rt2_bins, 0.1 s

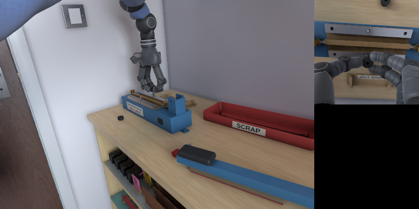R 749 96 96, 0 0 -100, 6 100 0, 12, tips 0 -19 159, 15 16 160, -15 16 160. Camera 263 -570 339, 56 75 -35, 77 -62 -10

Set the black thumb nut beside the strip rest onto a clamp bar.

0 127 128 126 128 128 128 255 128 128 128 128 128 128 128 128 128
